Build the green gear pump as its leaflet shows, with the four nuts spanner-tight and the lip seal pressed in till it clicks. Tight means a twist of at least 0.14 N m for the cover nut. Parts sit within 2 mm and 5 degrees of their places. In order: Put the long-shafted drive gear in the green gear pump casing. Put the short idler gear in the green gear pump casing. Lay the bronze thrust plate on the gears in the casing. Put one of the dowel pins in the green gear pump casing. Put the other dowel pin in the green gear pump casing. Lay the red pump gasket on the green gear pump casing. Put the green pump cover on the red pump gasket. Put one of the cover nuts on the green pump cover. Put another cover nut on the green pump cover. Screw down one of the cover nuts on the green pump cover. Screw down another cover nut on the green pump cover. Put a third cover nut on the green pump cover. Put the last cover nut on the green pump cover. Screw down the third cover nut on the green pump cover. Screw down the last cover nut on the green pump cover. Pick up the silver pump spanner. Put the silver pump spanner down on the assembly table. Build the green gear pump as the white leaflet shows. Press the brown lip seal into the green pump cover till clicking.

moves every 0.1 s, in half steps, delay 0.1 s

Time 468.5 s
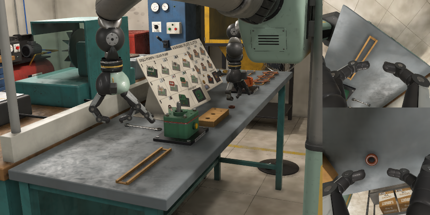C514 R582616731500600499561501579040t500470629i523598633m500528630r477603629e642505713 L467583531500600500400500493024t500522629i523398629m500480630r477399631e495487468

hold
hold
hold
hold
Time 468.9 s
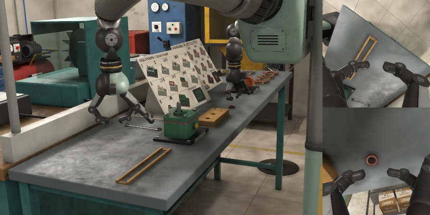C514 R582616731500600499561500579040t500470629i523598633m500528630r477603629e642505713 L467583531500600500400500493024t500522629i523398629m500480630r477399631e495487469

R500498497
hold
hold
hold
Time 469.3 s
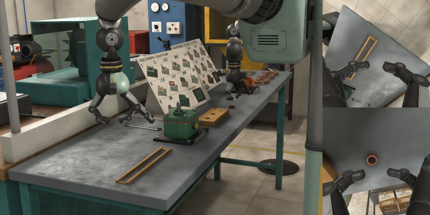C514 R582616730500600499561500579040t500470629i523598633m500528630r477603629e642505713 L467583531500600500400500493024t500522629i523398629m500480630r477399631e495487468

hold
R492524496
R482548497
R486546499
R496532498
